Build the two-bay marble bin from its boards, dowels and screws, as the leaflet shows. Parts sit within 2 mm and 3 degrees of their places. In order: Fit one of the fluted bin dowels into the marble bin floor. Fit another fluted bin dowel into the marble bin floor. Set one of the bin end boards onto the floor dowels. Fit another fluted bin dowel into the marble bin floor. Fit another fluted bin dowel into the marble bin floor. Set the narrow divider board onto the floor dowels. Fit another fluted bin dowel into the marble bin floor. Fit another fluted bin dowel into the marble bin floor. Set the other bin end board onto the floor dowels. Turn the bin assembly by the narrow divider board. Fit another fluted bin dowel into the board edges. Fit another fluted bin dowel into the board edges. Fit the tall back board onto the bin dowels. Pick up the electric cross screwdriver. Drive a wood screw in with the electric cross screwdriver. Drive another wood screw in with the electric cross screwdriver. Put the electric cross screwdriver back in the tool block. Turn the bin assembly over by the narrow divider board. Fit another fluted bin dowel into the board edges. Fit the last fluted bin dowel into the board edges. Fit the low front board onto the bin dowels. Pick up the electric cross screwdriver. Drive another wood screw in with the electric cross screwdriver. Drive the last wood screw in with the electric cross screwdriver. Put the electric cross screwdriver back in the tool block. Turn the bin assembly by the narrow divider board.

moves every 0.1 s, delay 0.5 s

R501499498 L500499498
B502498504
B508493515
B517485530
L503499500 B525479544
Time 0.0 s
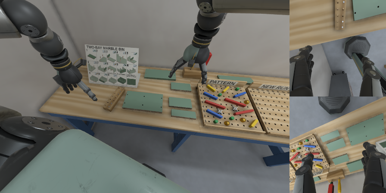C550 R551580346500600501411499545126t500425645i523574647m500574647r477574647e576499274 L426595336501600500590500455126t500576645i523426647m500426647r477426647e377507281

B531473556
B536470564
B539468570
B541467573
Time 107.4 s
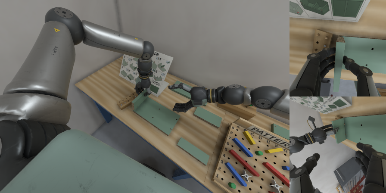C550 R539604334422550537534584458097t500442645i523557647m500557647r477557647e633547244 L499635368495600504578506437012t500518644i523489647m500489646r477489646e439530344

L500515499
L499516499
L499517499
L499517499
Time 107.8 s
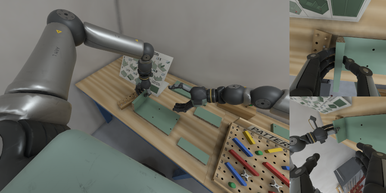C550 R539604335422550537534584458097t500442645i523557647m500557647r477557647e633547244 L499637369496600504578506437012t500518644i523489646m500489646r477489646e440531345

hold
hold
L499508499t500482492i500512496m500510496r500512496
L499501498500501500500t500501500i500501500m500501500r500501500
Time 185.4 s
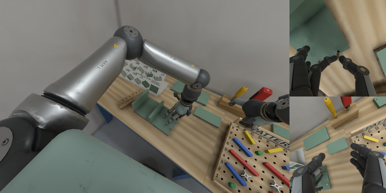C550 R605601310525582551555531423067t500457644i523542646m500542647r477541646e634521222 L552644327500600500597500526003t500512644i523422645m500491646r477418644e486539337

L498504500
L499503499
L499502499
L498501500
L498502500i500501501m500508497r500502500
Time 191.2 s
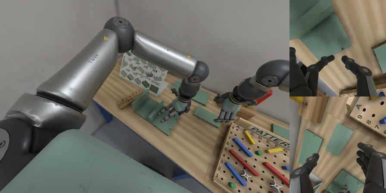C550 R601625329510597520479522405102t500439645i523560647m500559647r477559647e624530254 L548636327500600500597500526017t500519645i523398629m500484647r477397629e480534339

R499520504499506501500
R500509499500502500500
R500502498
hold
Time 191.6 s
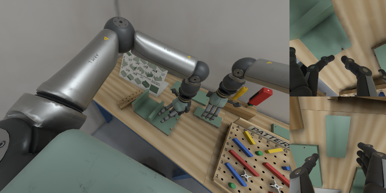C550 R598640338501600502443502418103t500438645i523560647m500559647r477559647e613542270 L548636327500600500597500526017t500518645i523398629m500484647r477397629e480534338

hold
R500505499
R501511498
R502514497
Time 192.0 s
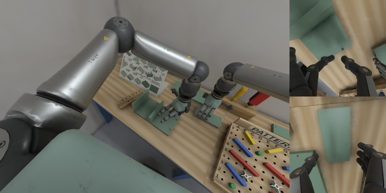C550 R598646340500600500438500422103t500438645i523560647m500559647r477559647e611546273 L548636327500600500597500526017t500518645i523398629m500484647r477397629e480534339

R501514498501500500500
R500512499
R500511499
R499507499
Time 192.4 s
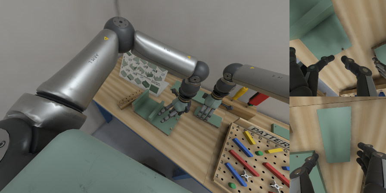C550 R598648339500600500438500421103t500438645i523560647m500559647r477559647e611547273 L548636327500600500597500526017t500518645i523398629m500484647r477397629e480534339

R499504499
hold
hold
hold
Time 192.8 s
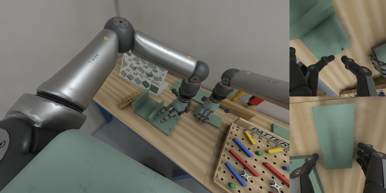C550 R599654339500600501438500421103t500438645i523560647m500559647r477559647e611551273 L548636327500600500597500526017t500518645i523398629m500484647r477397629e480534339

Rm500501500 Lt500508503i500504503m500492502r500504503
Lt500527506i500512510m500473505r500513510
Lt500545504i500522515m500454503r500522515
Lt500551498i500524515m500451498r500524514
Li500519510m500464495
Lt500523494m500481495
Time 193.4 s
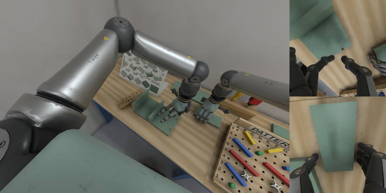C550 R599655339500600500438500421104t500438645i523560647m500560647r477559647e611552273 L548636327500600500597500526017t500518645i523398629m500484647r477398629e480534339

Lr500504502
Rm500501499 Lr500502501
Rt500502500i500499500m500499500r500498500 Lt500501498i500502500m500501499r500503500
Rt500506500i500495500m500495500r500495500 Lt500496499i500506500m500505500r500506500
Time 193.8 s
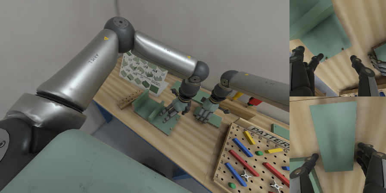C550 R599655339500600500438500421104t500438645i523560647m500560647r477559647e611552273 L548636327500600500597500526091t500553651i523416642m500445652r477416642e480534339

R499500499500501500500 Lt500493500i500509500m500508500r500508500
Ri500495500m500495500r500495500 Lt500490500i500510500m500510500r500510500
R499501499500499499500i500495500m500495500r500495500 Lt500490500i500510500m500511500r500511500
Ri500495500m500495500r500495500 Lt500492500i500511500m500510500r500511500
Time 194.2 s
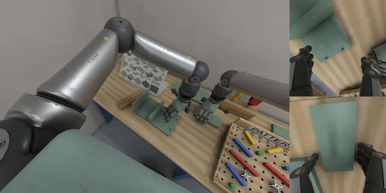C550 R599655339500600500438500421104t500438645i523560647m500560646r477559647e611552273 L548636327500600500597500526126t500574646i523426647m500426647r477426647e480534339

Rt500503500i500494500m500494500r500494500 Lt500493499i500511499m500510499r500511499
R500501499501500500500t500504500i500494500m500494500r500494500 Lt500494500i500511500m500510500r500511500
Ri500494500m500494500r500494500 Lt500494500i500511500m500511500r500511500
Rt500504500i500494500m500494500r500494500 Lt500493499i500511500m500511500r500511500
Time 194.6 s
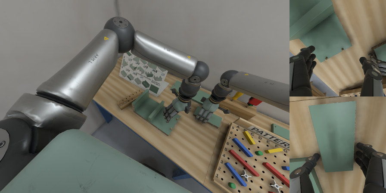C550 R599655339500600500438500422096t500442645i523556646m500556646r477555646e611552273 L548636327500600500597500526113t500566646i523436647m500436647r477436647e480534339

Rt500504501i500494501m500494501r500494501 L499499500t500492500i500512500m500511500r500512500
Rt500504501i500494501m500494501r500494501 L497494502499502499500t500491500i500512500m500511500r500512500
R500501500t500504501i500494501m500494501r500494501 L495487505498503498500t500491500i500512500m500511500r500512500
R500501500t500505500 L493481508496505495500t500490500i500511500m500512500r500510500
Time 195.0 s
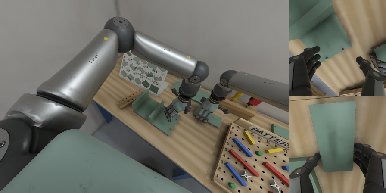C550 R599655339500600500438500421089t500445645i523552646m500551646r477551646e611552273 L548636327500600500597500526093t500558645i523449646m500448647r477449647e480534339

Rt500502500i500495500m500495500r500499500 L492478510495507493500t500490500i500505500m500505500r500505500
Rt500499500 L492477511494509492500t500490500i500504500m500505500r500504500
R500499500t500499500i500495500m500500499 L493478511494510492500t500490500m500503500
R500486500501499500500t500510500i500497500m500497500r500496500 L494479510494509491500t500489500
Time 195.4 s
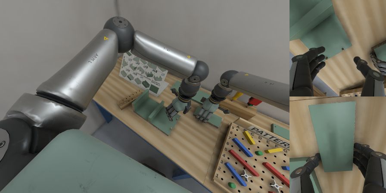C550 R599655339499600500438500421082t500448645i523548647m500547647r477546647e611552273 L547634328501600499597499524073t500551645i523462647m500461647r477462647e478533340

R500471499502496501500t500528497i500490499m500489499r500487499 L495480509494509491500t500491498i500506499m500506499r500506499
R499457497504486505500t500543491i500482498m500480498r500479498e512473487 L495480508495509490500t500499500i500501500m500501500r500501500e473497502
R497453495506477509500t500545489i500478497m500477497r500477497 L495480508495509490500t500498500e476497501
R496456493507472510500t500544488i500476496m500475496r500474496 L496481508495509490500t500499500m500498500
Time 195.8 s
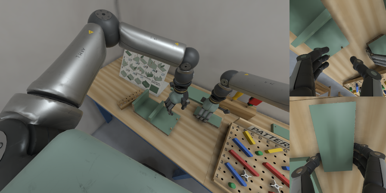C550 R599655339499600500438500421080t500448645i523546647m500545647r477546647e611552273 L545625332510599491599491513054t500540645i523470647m500469647r477470647e464530343

R494464492509471510500 L499482508495509490500
R492470492510471509500m500474497 L500483509496509490500i500499500r500499500
R490471491511472509500 L501483509496509489500
R488474488512472509500 L502483507496508489500
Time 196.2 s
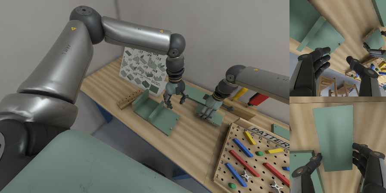C551 R599642338494600504450500413076t500451645i523545647m500545646r477545646e617541266 L543616336522596480597478501042t500532645i523473646m500473647r477473646e452528343

R486477485514473508500 L505484507497508488500
R484480484515474507500 L510486506497508488500
R482482483516474507500 L514489505497508489500
R479485481517474507500 L518494503497507489500
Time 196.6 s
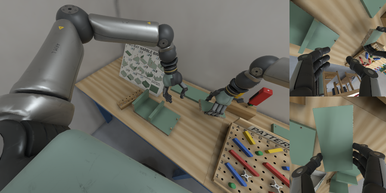C550 R596629336479597511486508401075t500452645i523545647m500545646r477545646e623536258 L543610340531591472593465491043t500532645i523472647m500471647r477472647e446528344

R477488479518475506500e512505473 L520498501498507488500
R474491477518478505500e511506473 L522500499498507488500
R473493477517481504500e508507477 L523500498498507487500
R479496481512486503500 L524502497498506488500
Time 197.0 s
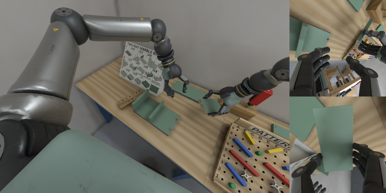C550 R588618330461590519528531409075t500452645i523545646m500545646r477545646e632535243 L547602344543581461583447481043t500531645i523471647m500471647r477471647e443531344

R485498486508491502500 L523504497499504490500
R492499493 L520508494499503493500
R496499497501499501500 L515510492499502495500
L510508492500501497500
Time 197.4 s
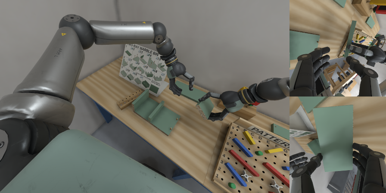C550 R577613322447581526553556436075t500452645i523545646m500545646r477545646e636537230 L556601344551572453570433475043t500531645i523471647m500471647r477471647e447536346

L505504495
L501501496
L499500498
hold
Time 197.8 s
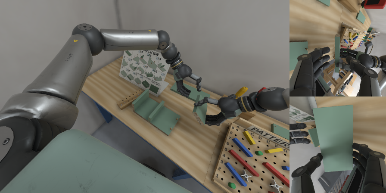C550 R572612317442577528558563448075t500452645i523545646m500545646r477545646e637538227 L565603342557564448560425472043t500531645i523471647m500471647r477471647e452541346

hold
L499505496499498502500t500499500i500502500m500502500r500502500
L500510492499496504500t500495500i500505500m500505500r500505500
L503512491500496504500
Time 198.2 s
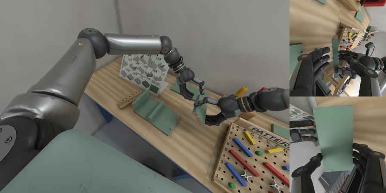C550 R572612317442576527558563448075t500452645i523545646m500545646r477545646e637538227 L568606340558563448558423472043t500531645i523471647m500471647r477471647e453544346

L505511491500497502500i500505500m500505500r500505500
L505510492t500495500i500505500m500505500r500505500
L505508493t500495500i500505500m500505500r500505500
L505506494i500505500m500505500r500505500
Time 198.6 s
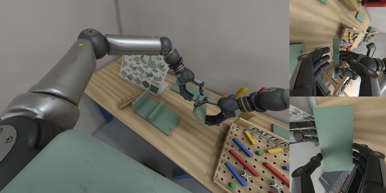C550 R572612317442576527558563448075t500452645i523545646m500545646r477545646e637538227 L568608339557564449561425474041t500531645i523473647m500472647r477473647e454545346

L504505495t500496500i500505500m500505500r500505500
L502503497t500496500i500505500m500505500r500505500
L501501498t500496500i500505500m500505500r500505500
L500500498t500496500i500505500m500505500r500505500
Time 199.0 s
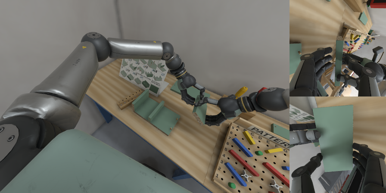C550 R572612317442576527558563448075t500452645i523545646m500545646r477545646e637538227 L571613335558565450563426476029t500525645i523478647m500478647r477479647e456547346

Lt500496500i500505500m500505500r500505500
Lt500501500i500502500m500505500r500505500
R499498500 Lt500501500i500500499m500502500r500505500
Lt500492497i500504498m500504498r500503498
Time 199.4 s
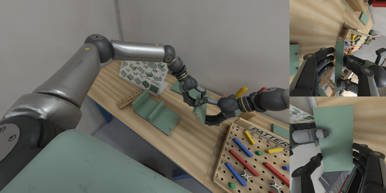C550 R572612317442576527558563448075t500452645i523545646m500545646r477545646e637538227 L573615334558565450563426476020t500521645i523484647m500484647r477484647e457548346

Lt500477490i500512495m500510495r500510495
Lt500465481i500519492m500517492r500516492
Lt500463478i500521491m500519491r500519491
hold
Lt500465479
hold
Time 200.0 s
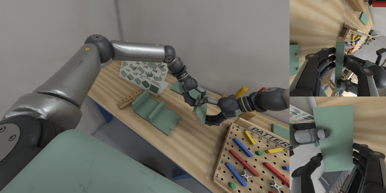C550 R572612317441576527558563448075t500452645i523545646m500545646r477545646e637538227 L573615334558565450563426476013t500519644i523487646m500488646r477489646e457548346

hold
R499499499500501500500t500523497i500487499m500487499r500487499
R499500499t500501500i500500501m500500501r500500501
Rt500499500i500501500m500501500r500501500
R501498499i500501500
R507489496500499500500t500500501i500501500m500501500r500501500
R515481492t500500501i500501500m500501500
R527479487t500496500i500505500m500505500r500505500
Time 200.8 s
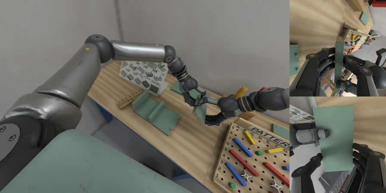C550 R572612317442577528558563448076t500451644i523545647m500545646r477545646e637538227 L573615334558565450563426476012t500518644i523488646m500488646r477489646e457548346

R536483482t500493500i500508500m500508500r500508500 L499499499
R542490479t500492500i500509500m500509500r500509500
R544496478 L498501500
R540499480e501500481 L490509503502500502500
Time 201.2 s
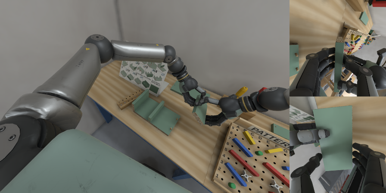C550 R574610316442577527558563448080t500450645i523547647m500547647r477547647e638537223 L573615334557565450563426476012t500517644i523488646m500488646r477489646e457548346

R535499483e500497486 L481518506504501504500
R525499487500500499500 L472519505511503510500
R515499492 L468514500519504517500
R507499495 L470499493522505520500
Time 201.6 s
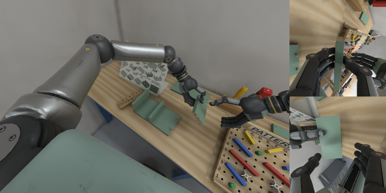C550 R591604308442576527558563448093t500444645i523554647m500555647r477555647e639538211 L573615334558565450563426476012t500517644i523488646m500488646r477489646e457549347

L473488487522506521500
L475484485522507522500
L476488484521507523500e542455477
L481504487519506522500e549470476
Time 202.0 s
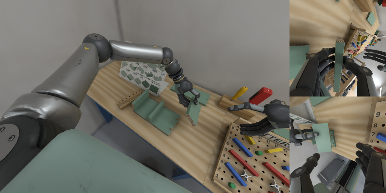C550 R603604302442576528558563448097t500442645i523556647m500556647r477557647e639537205 L566622336551573455568433469012t500517644i523488646m500488646r477489646e456546346

L486520491516505519500
L492524495510504511500
L496518499504502504500
L497509500
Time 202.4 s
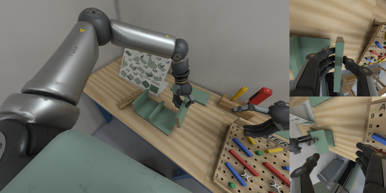C550 R606604301442577527558563448097t500441645i523556647m500556647r477557647e639537205 L553619332519597483579475444012t500517644i523488646m500488646r477489646e468523340

hold
hold
Lt500466480i500521490
hold
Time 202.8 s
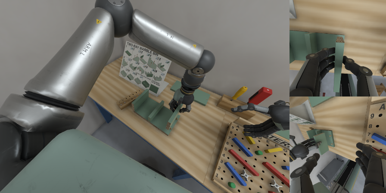C550 R605604301442576527558563448097t500441645i523556647m500556647r477557647e639537206 L547627329497600503577504436012t500517644i523488646m500488646r477489646e481521334

hold
L500502498
L503505496500501500500
L505506495
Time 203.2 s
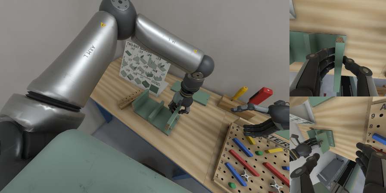C550 R605604301442577527558563448097t500441645i523556647m500556647r477557647e639537205 L547629329497600503577504437012t500517644i523488646m500488646r477489646e482522334

L504506495500501500500
L503505496500501500500
L501504497
L500503499
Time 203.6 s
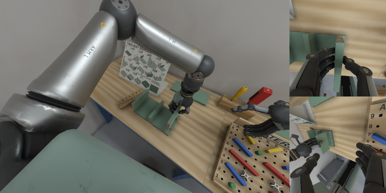C550 R605604301442577527558563448097t500441645i523556647m500556647r477557647e639537205 L548629329497600503577504436012t500517644i523488646m500488646r477489646e484522334

hold
hold
L498499499
hold
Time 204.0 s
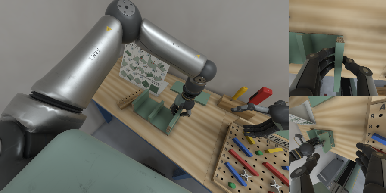C550 R605604301442577527558563448097t500441645i523556647m500556647r477557647e639537205 L550632327497600503576504435012t500517644i523488646m500488646r477489646e486524333

hold
L499501500499501500500
L499503499
L499504499
L499507499500500499500
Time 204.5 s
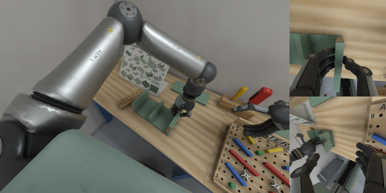C550 R605604301442577527558563448097t500441645i523556647m500556647r477557647e639537205 L550633327497600503576504435012t500517644i523488646m500488646r477489646e486525333

L499509499
L499510500t500466479i500520491
L499511500
hold
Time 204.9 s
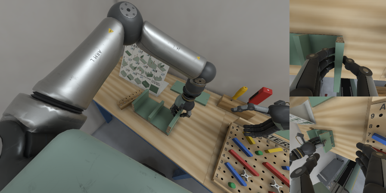C550 R605604301442577527558563448097t500441645i523556647m500556647r477557647e639537205 L550634327497600502575504434012t500517644i523488646m500488646r477489646e486525334

L499510499
hold
hold
L500506499
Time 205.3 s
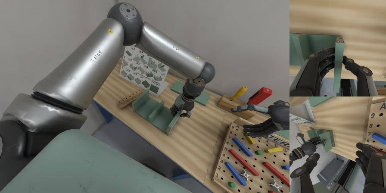C550 R606604301442577527558563448097t500441645i523556647m500556647r477557647e640537206 L551634328498600503576503435011t500517643i523487646m500488646r477488646e487526335

L499503499
L497501501
L494498502
L492496503
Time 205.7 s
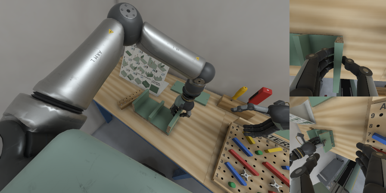C550 R606604302442577527558563448097t500441645i523556647m500556647r477557647e640537206 L551634328498600503576504435011t500516643i523487646m500487646r477488646e487526334

L492494504
L494494503
L495496501
L497498500
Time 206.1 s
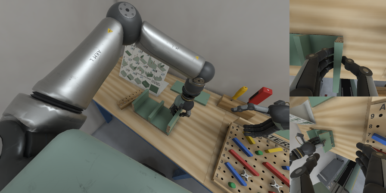C550 R606604301442577527558563448097t500441645i523556647m500556647r477557647e639537206 L549634328498600502575503434011t500516643i523487646m500487646r477487647e485525334

hold
hold
L502499497501500502500
L505499495502499503500
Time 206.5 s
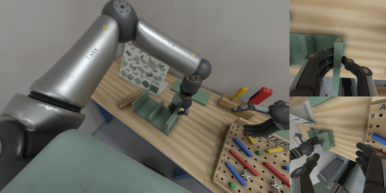C550 R605604301442577527558563448097t500441645i523556647m500556647r477557647e639537205 L547632330498600502576503435011t500516643i523487646m500487646r477487647e482524335

L507499493503499503500
L507500494503500503500
L505500495502500503500
L502499497
L500499498501500501500
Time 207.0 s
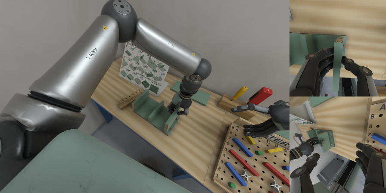C550 R606604301442577527558563448097t500441645i523556647m500556647r477557647e639537205 L548632329496600503575505435011t500516643i523487646m500487646r477487647e486524333

hold
hold
hold
hold
